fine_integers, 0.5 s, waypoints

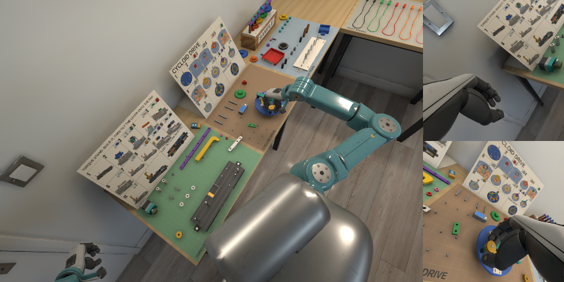R 346 -550 89, -2 0 -100, 94 -34 -2, 30, tips 16 24 124, 24 71 126, 6 68 125. L 571 319 143, -1 0 -100, -95 30 1, 16, tips 15 -31 125, 24 -63 126, 7 -63 126. Base. Camera 156 47 916, 36 -33 -87, -83 -55 -13
34559,-55035,8899,-25609,-17962,273,2996,1563,2432,12425,2360,7071,12559,642,6785,12454,57054,31852,14282,18568,-25291,-82,1640,1497,-3120,12482,2437,-6271,12595,655,-6250,12552,0,0,0

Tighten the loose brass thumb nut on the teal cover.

34680,-55199,8892,-12821,-28614,107,3077,1580,2371,12430,2318,6967,12560,659,6947,12523,57103,31842,14361,18572,-25293,-86,1637,1511,-3058,12481,2436,-6277,12594,654,-6258,12556,0,-17,0
